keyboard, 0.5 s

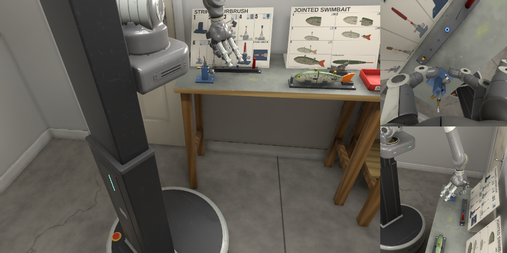R 119 553 1243, 12 99 4, 47 -2 -88, 18, tips 0 -21 158, 30 125 157, 0 20 160, -30 125 156. Base. Camera 1471, -4 62 79, 100 7 0

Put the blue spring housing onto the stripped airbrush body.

> d79 f39 w33 i1 l5
